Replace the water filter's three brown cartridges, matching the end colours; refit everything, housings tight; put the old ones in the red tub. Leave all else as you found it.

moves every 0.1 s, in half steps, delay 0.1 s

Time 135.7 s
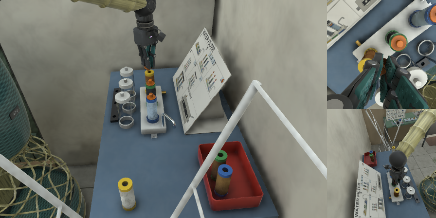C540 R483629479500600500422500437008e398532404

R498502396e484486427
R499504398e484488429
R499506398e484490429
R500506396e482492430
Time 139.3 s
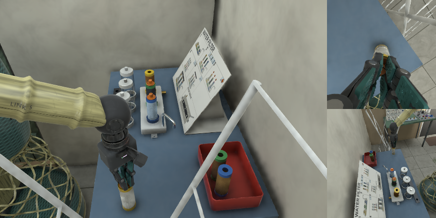C540 R470649356500600500422500437008e369537322

hold
hold
hold
R501488502
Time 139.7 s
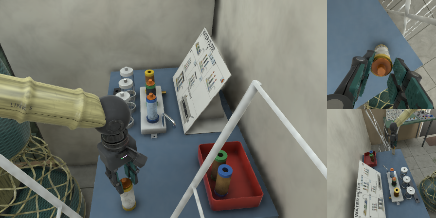C540 R470650356500600500422500437034e369537322

R501472502e490496495
R502456512500500500526
R502448529
R504454556
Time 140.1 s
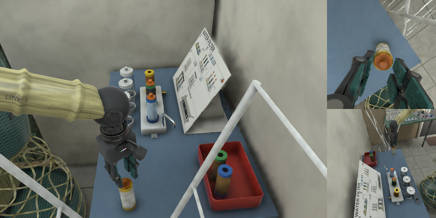C540 R471643357500600500422500437039e367536322

R507466587e517478547
R509478605e529482555
R511488609e533484560
R509492610e534484564
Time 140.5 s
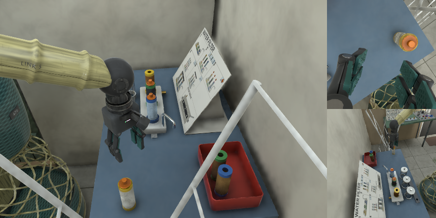C540 R472637376500600499422500437060e370531332

R509494610e535486566
R509496610e535490566
R511498609e533494567
R511498609e534494568
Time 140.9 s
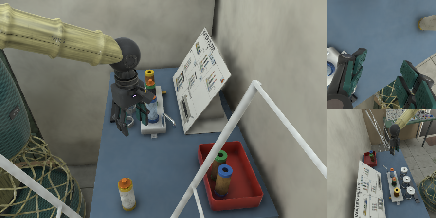C540 R474635400500600499422499437060e378527346

R511496609e532496569
R509496610e531498572
R511496609e531502572
R509496610e529504572
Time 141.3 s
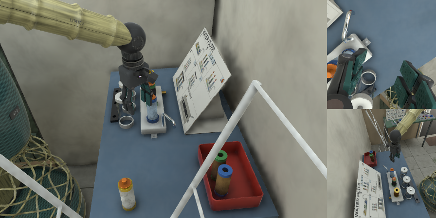C540 R477635424500600499422499437060e385526362

R511498609e529506572
R510498607e527508573
R510496607e526510576
R509496610e526512576
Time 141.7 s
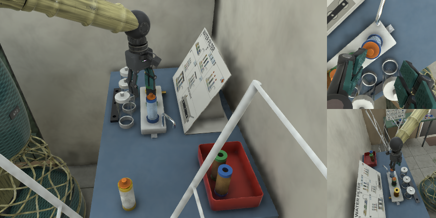C540 R479634448500600499422500437060e391527379

R509498610e524516576
R509500610e522520577
R511502609e523524579
R510506607e523526579
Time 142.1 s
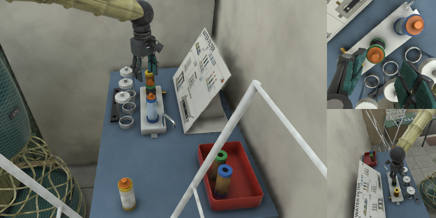C540 R481634472500600500422500437060e396531396

R510514601e524530576
R507524583e521528563
R504530552e517522541
R502524523
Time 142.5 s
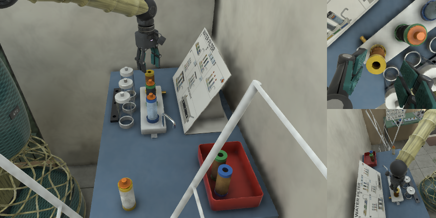C540 R483638492500600499422499437060e401537412

R500510506
hold
hold
hold
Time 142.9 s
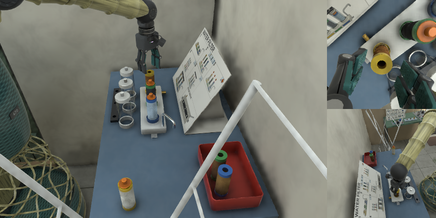C540 R483640494500600500422500437060e403539415

R500514500
R500528500
R500534500
R500528500
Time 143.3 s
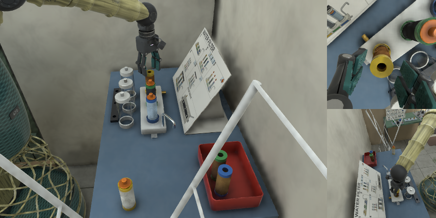C540 R483644494500600500422500437060e403540416

R498516501
R498506501
hold
R500500500501500502467
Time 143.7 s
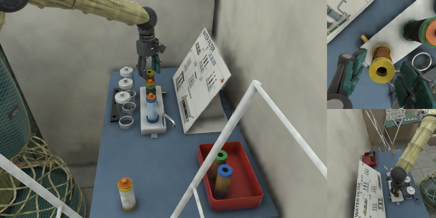C540 R483647494500600500422500437060e404541416

hold
hold
hold
R500498500
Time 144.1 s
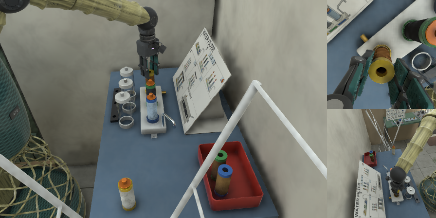C540 R483647494500600500422500437037e405541416

R500482500
R500460500
R499432498e483480489
R501410497e477476485
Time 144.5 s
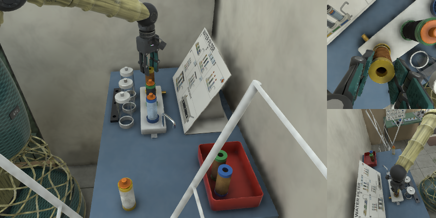C540 R483641494500600500422500437037e403540416

R507398489500502500500e477476483
R513400478500504500500e480480482
R523408459500506500500e486482473
R533420441500506500500e494488466
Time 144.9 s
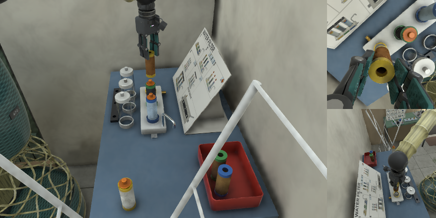C540 R485620490500600501421500439037e399535412

R543440426498506501500e502496461
R549460418498506501500
R552478410500506500500
R553490408500508500500
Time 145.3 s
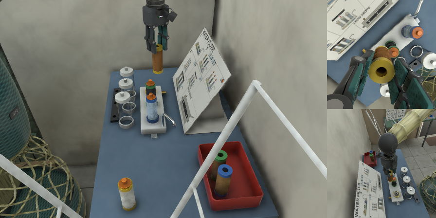C540 R495608473499600500418500442037e399533404

R553498406499508498500e517512455
R553502408499506498500e519516454
R553502408500506500500e521518458
R553504408498506501500e521522460
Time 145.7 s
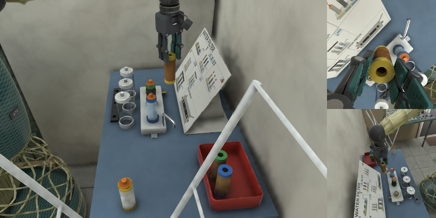C540 R506608453500600501415500447037e402536393

R553504408497506499500e522522462
R553504406499506498500e521524464
R553502406499508498500e522526466
R553504408500508500500e526530467
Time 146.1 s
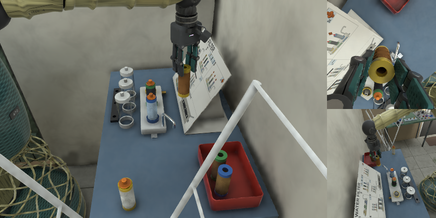C540 R518608432500600500413500451037e407541385

R552508410500506500500e527532471
R551514408497506499500e527536471
R550528411497506499500
R549544418500506500500
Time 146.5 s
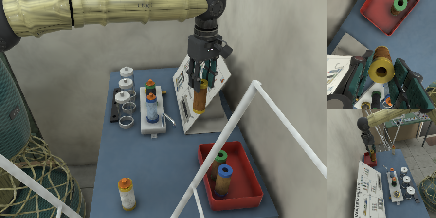C540 R529611412500600500410500455037e413548378

R542562429500506500500
R533578441499506498500
R523590457499508498500
R517598470499508498500e520536478
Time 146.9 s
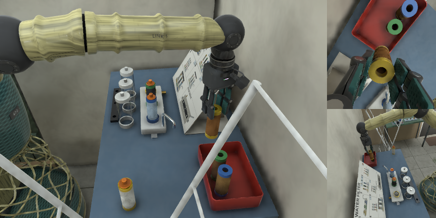C540 R537626397499600500408500460037e420558372

R511602483e518534480
R505598490500504500500e517530487
R499578498e512522491
R498558501e509518495
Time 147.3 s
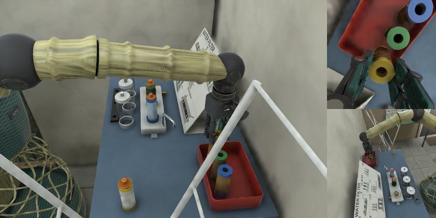C540 R539647394499600500407499464037e424566369

R498534501e505510496
R501520502e504508499
hold
hold
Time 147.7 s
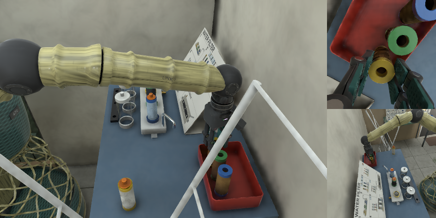C540 R539654394500600500407500464037e425568368

R500500500
hold
hold
hold
hold
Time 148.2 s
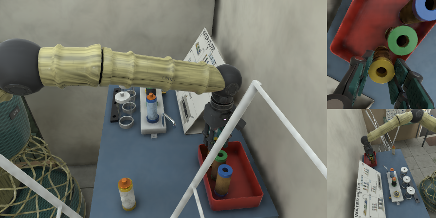C540 R539654394500600500407500464037e425569368

hold
hold
hold
R500500500500500500514
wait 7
